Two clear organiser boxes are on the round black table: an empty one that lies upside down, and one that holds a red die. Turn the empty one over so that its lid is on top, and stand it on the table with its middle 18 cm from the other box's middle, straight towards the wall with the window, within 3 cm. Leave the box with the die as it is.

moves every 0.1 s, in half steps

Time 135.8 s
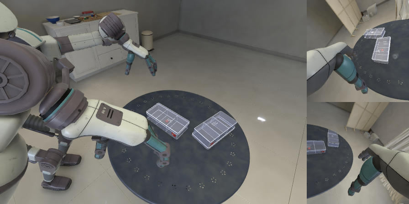C541 R488577293500600500600500496119t521486652i530630654m506630655e394590233 L485596422500600500400500504119t522514652i530370654m506370654e421582526

hold
R511504510500504500500
R529510523503510499500
R553516543503518499500
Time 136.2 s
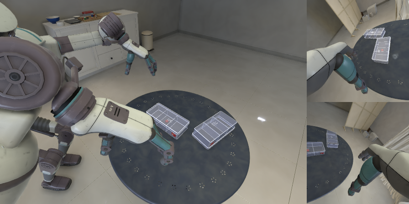C541 R492578296500600501600500492119t521486652i530630654m506630655e397591234 L484596422500600500400500504119t522514652i530370654m506370654e421582526

R573522556504524497500 L502502501
R583526568504528497500
R587530570504528495500
R587528570504528495500e570496562
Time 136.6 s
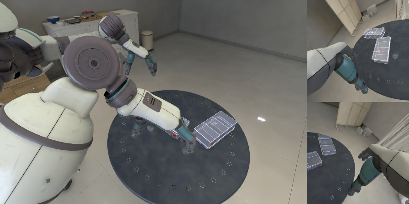C541 R509584310502600504596499473119t521486652i530630654m506630655e412593246 L485596422500600500400500504119t522514652i530370654m506370654e421582526

R585530569504528495500e565486559
R585530569504528495500e563484563
R585532569504528495500e560476561
R585534569504528495500e556472564
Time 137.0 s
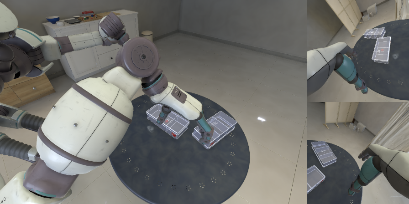C541 R526590323504600506589499454119t521486652i530630654m506630655e425589259 L485596422500600500400500504119t522514652i530370654m506370654e421582526

R586534567504528495500e553466565
R583536568504528495500e555478575
R584538566504528495500e552476578
R583542568504528495500e549478583
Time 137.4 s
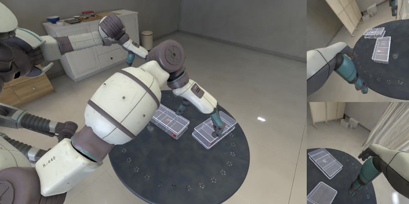C541 R543598337507599508578500438119t521486652i530630654m506630655e436584274 L485596422500600500400500504119t522514652i530370654m506370654e421582526

R582542565503528493500e549484589
R579548566504526495500e545496596
R580552564504526495500e542486599
R577558561504524495500e537488599
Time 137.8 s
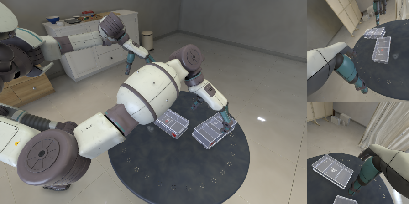C541 R559607350511599510565500424119t521486652i530630654m506630655e446580294 L485596422500600500400500504119t522514652i530370654m506370654e421582526

R570566557503522495500
R555568543503518495500
R536562528502512496500
R517542510
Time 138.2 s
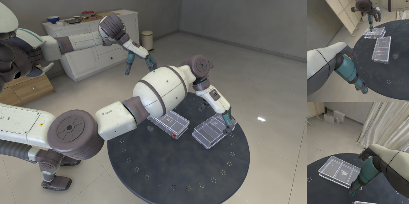C541 R569620358513599510557501418119t521486652i530630654m506630655e450582311 L485596422500600500400500504119t522514652i530370654m506370654e421582526

R505520503 L498498499
hold
R500500500
hold
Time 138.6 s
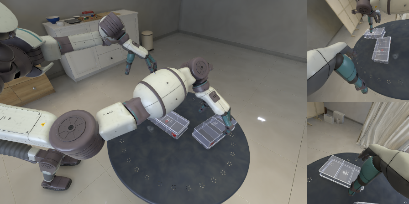C541 R570621358514599510557500418119t521486652i530630654m506630655e451583312 L485596422500600500400500504119t522514652i530370654m506370654e421582526

R504512502
R510530502
R516552503e502504514
R518564504e501508516
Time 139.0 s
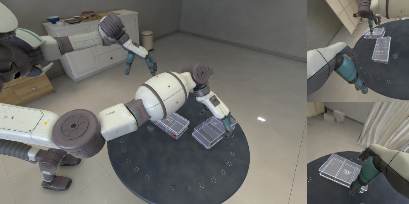C541 R571626358514599510557500418119t521486652i530630654m506630655e451584314 L485596422500600500400500504119t522514652i530370654m506370654e421582526

R515564505499502497500
R511558505
R507544503
R504532502
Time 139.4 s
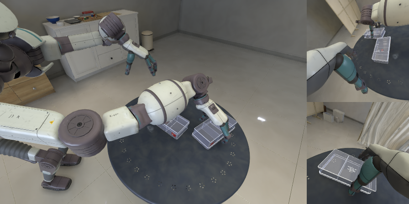C541 R574639359515598510556500417119t521486652i530630654m506630655e451588317 L485596422500600500400500504119t522514652i530370654m506370654e421582526

R503518504
hold
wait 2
Rt500502501i500498501m500498500
Rt500505501i500495501m500494500
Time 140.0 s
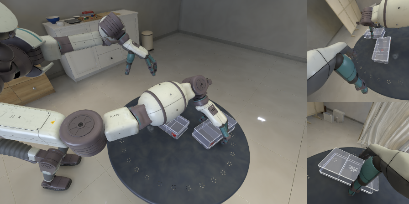C541 R574640359515598510556499417119t521487652i530629654m506630654e451589318 L485596422500600500400500504119t522514652i530370654m506370654e421582526

Rt500508501i500492501m500491500
Rt500510501i500490500m500490500
Rt500511500i500490500m500489500
Rt500511500i500490500m500489500
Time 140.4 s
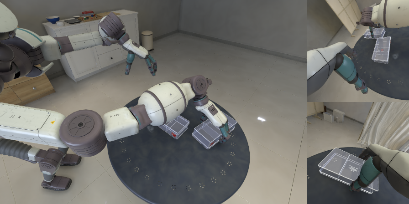C541 R574640359515598510556499417099t522498653i530617655m506618654e451589318 L485596422500600500400500504119t522514652i530370654m506370654e421582526

Rt500503500i500490500m500489500
Rt500505501i500497500m500499500
Rt500516502i500493501m500499500
Rt500528501i500490501m500498500
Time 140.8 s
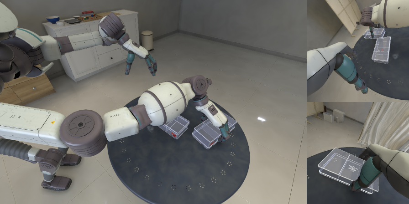C541 R574640359515598509556499417095t522498653i530613655m506614655e451589318 L485596422500600500400500504119t522514652i530370654m506370654e421582526

Ri500486501m500494500
Rt501524500i500484501m500491500
hold
Ri499483501
hold
R498494499 L503500499
R497476496502500501500 L512498493492498503500
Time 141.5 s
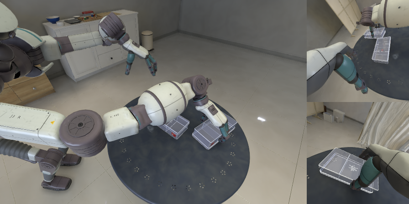C541 R574640359515598509556499417093t521502654i529614655m506615655e451589318 L485596422500600499400500504119t522514652i530370654m506370654e421582526

R494450490507498499500 L526496483483494508500
R483422479518498495500 L542492476474492512500
R470412466529498494500 L553488467469490514500
R462420458537498493500 L557488463466488515500
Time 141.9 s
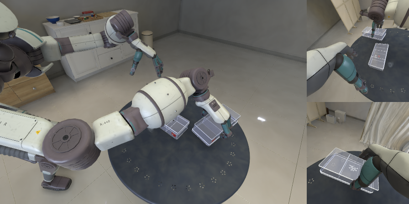C541 R570625355518596523557509419093t521502654i529614655m506615655e449585305 L494594416491598481400491499119t522514652i530370654m506370654e424584522

R462436458541496493500 L557492463466488515500e522516473
R464452459541496493500 L559492464466488515500
R464458459541496493500 L559492464466488515500
R461464460541496493500 L558492461465488514500
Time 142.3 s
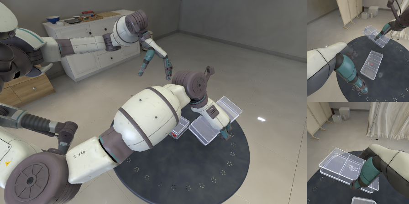C541 R563614349523584549560527425093t521502654i529614655m506615655e441588284 L505592407483589457403478495119t522514652i530370654m506370654e429588516

R461468460541496493500 L556494460465488512500
R463472461541496493500 L556492460465486512500
R465476461541498493500 L555494458466486515500
R465480461541498493500 L555494458466488515500e522524464
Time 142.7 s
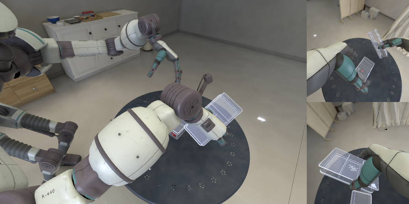C541 R557609343525569568563541434093t521502654i529614655m505615655e430596268 L515589399479576438405468493119t522514652i530370654m506370654e434594509

R464482463542496491500 L554496455465488514500e520524463
R463482465542496491500 L554496455465488514500
R465484466542496491500 L554494450465486514500
R464488468541496493500 L553496448466486515500
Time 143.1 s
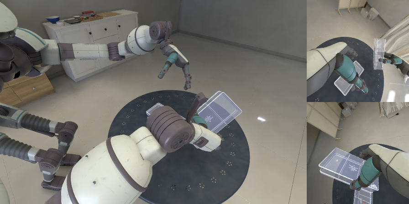C541 R549604336527543586568555451093t521502654i529614655m505615655e419604256 L528587387477553418411455495119t522514652i530370654m506370654e438599500

R466490469539496492500 L552496445466486515500
R467488471540496490500 L551496442465488514500
R467490471540496490500 L551496438465488514500
R466492473541496493500 L550498431466486515500
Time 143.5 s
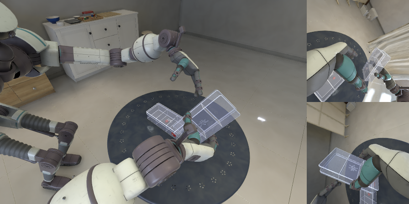C541 R542600331527516595572562469093t521502654i529614655m505615655e407613249 L539585375479530407417444501119t522514652i530370654m506370654e442606488

R467494476541496493500 L547498423466486515500e517526435
R468494483542496491500 L542500411467488513500e517526431
R470494488537498491500 L534500405470488512500
R478496499530498492500 L520502415481492509500
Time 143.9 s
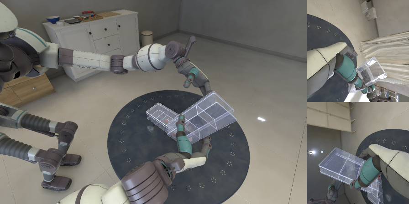C541 R536598327526489596576564487093t521502654i529614655m505615655e397623247 L547584357485507401423437507119t522514652i530370654m506370654e446611474

R486494507522498495500 L506500436489494504500
R492496512512498497500 L499498469
L498500490
R500500500
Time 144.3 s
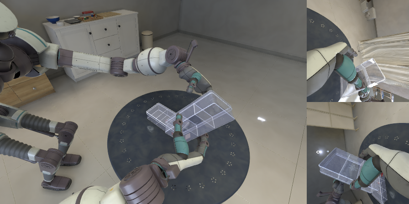C541 R534597329525481595577563492093t521502654i529614655m505615655e395628248 L547584351486504401423437508119t522514652i530370654m506370654e447613468

hold
L500500500
R499500502
hold
R499500502
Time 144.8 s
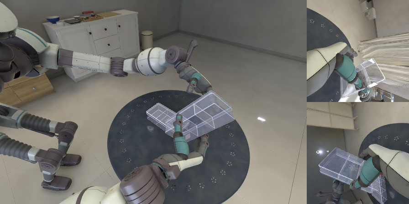C541 R534597329524481595577563492093t521502654i529614655m505615655e395628248 L547584351487504401423437508119t522514652i530370654m506370654e447613468

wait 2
L497498496
L491494476
L483490452499500497500
L482492436
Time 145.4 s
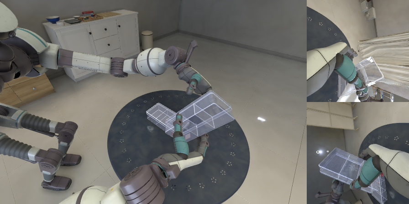C541 R534597329525481595577563492093t521502654i529614655m505615655e395628248 L546583346486504401423437508119t522514652i530370654m506370654e448613466

L485496438499498497500e507496472
L489500448
L493500463
L498500481
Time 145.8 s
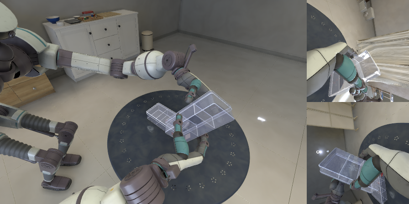C541 R534597329524481595577563492093t521502654i529614655m505615655e395628248 L544583336487504401422438508119t522514652i530370654m506370654e449612460

hold
R501498503 L500500500
hold
Lt500499500i500501500m500502500
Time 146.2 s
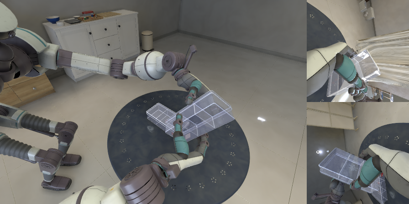C541 R534597329525481595577563492093t521502654i529614655m505615655e395628248 L543583335487504401422438508119t522514652i530370654m506370654e449612460

R500500500 Lt500495501i500505501m500505500
Lt500492501i500508501m500509500
Lt500490501i500510501m500510500
Lt500489500i500510500m500511500
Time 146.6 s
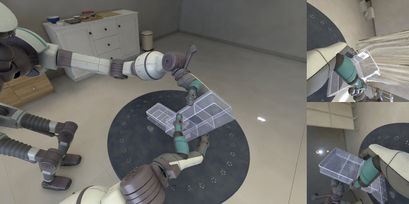C541 R534597329524481595577563492093t521502654i529614655m505615655e395628248 L544583335487504401422438507107t522506653i530379655m506378654e449612460

Lt500489500i500498500m500511500
Lt500497501i500501500m500500501
Lt500489502i500508501m500501500
Lt500480502i500518502m500505500
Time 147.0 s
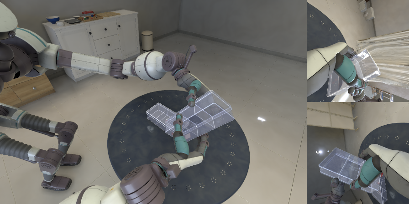C541 R534597329524481595577563492093t521502654i529614655m505615655e395628248 L544583335487504401422438507098t522501654i530382655m506383655e449612460

Lt500476502i500516502m500507500
Lt501475501i500517502m500508500
hold
Lt501476500i499517501
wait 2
R499500497t501518501i500488501m500494500 L499500497
Rt500506500i500496500m500498500
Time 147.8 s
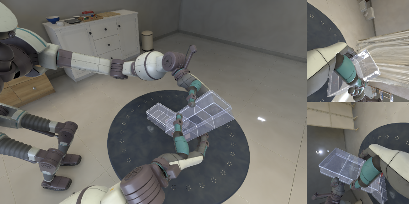C541 R534597329524481595577563493093t521502654i529615655m505615655e395628248 L544583335487504401422438508096t522500653i530383655m506384655e449612460

R499500497t500499500i500501500m500501500
hold
Ri500501500m500501500
R499500497t500499500m500501500
R497500488t500497500i500503500m500503500
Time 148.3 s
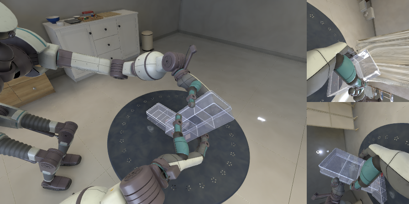C541 R534597328524481595577563492097t521500653i529617655m505617655e395628248 L543583334487504401422438507096t521500653i529383655m506384655e449612460

R495502473t501493500i500505500m500508500
R494502453t501491500i500511500m500510500 L497500507504500500500
R491504434t501490499i500507500m500510500 L492500516509502500500
R486504416 L483500521515502496500
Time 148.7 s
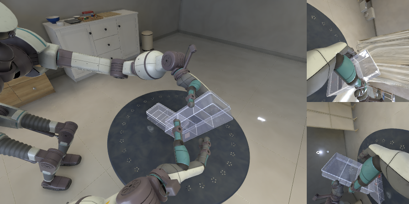C541 R533597320525481595577563492117t522490653i530627654m505627655e392628245 L543583336487507401422438506096t521500653i529383655m506384655e449611461

R484506406t500496499i500503500 L474504519522502495500
R485504409 L465508514531502495500
R487502423 L460510510537504493500
R491502445 L457512506539506492500e509450522
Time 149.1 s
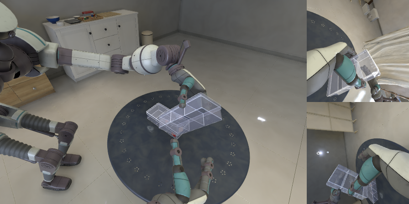C541 R531599304525481595577563492119t522486652i530628654m505630655e386627241 L537585339487523404420440497096t521500653i529383655m506384655e450605466

R494500462 L455516506538506494500
R498500481 L454516503538504494500
L455516501538504494500
L454518498539504492500
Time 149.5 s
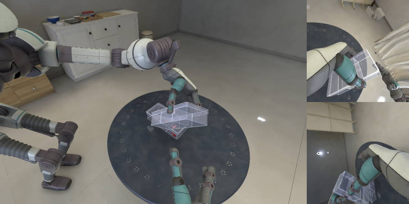C541 R529598297525481595577563492119t522486652i530629654m505630655e385627240 L527590340486551415416448482096t521500653i529383655m506384655e451597469

L455520497539504492500
R498500499 L456522495539504492500e510452487
R498500499 L454524494538504494500e510452483
L454524494538506494500e510456478
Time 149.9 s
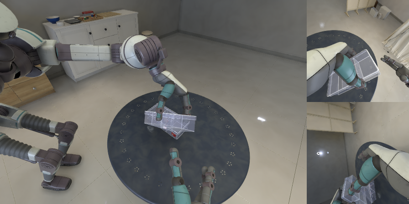C541 R529598297525481595577563492119t522486652i530629654m505630655e385627240 L519595340488570430413458473096t521500653i529383655m506384655e453588467

L454528494538504494500e509462471
L453532491538504494500e508462468
L453534491538504494500
L453538491539504492500
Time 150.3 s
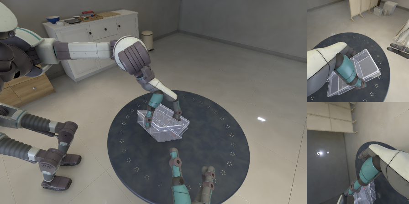C541 R529598297524481595577563492119t522486652i530629654m505630655e384626240 L509603340491588454410473465096t521500653i529383655m506384655e455581461

L453542491539504492500
L452550489540504495500t503476501
L452556489538504494500e507458452
R500500500 L452570489538504494500e505450452
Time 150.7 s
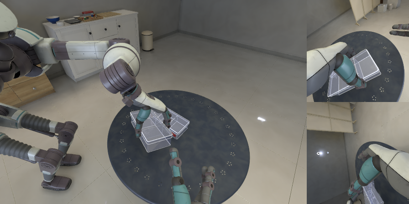C541 R529599297525481595577563492119t522486652i530629654m505630655e385626240 L499614339495598480408487462096t522500654i529383655m506384655e456575452

L456578490537504493500e503470446
L464582492529502496500e502504448
L478578496519502498500e502522463
L489560499512502499500e500522480
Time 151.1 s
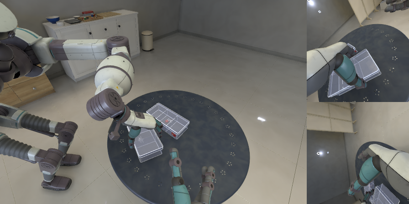C541 R529599297525481595577563493119t522486652i530629654m505630655e385627240 L492631338499600500408499462096t523500654i529383655m506384655e457574443

L496540500e501518489
L498518499e500508496
L498506499t500476500
hold
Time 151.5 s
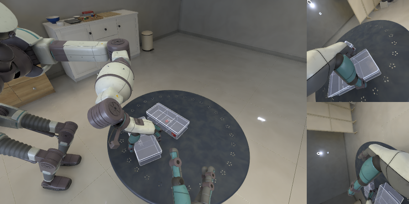C541 R529599297525481595577563492119t522486652i530629654m505630655e385626240 L492636338499600502407500462096t523500654i529383655m506384655e457576442

hold
hold
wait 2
R501500498
hold
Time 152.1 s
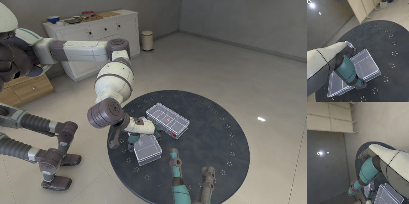C541 R529599297525481595577563492119t522486652i530629654m505630655e385626240 L492636338499600502407500463096t522500653i529383655m506384655e457576442

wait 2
L500502500
L500506500
L500510500
L500512500t499476501i500516501
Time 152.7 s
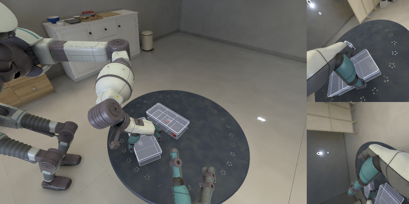C541 R529599297525481595577563492119t522486652i530629654m505630655e385626240 L492637338499600502407500463096t522500653i529383655m506384655e457577442

L500512500
L500512500
L500512500
L500512500
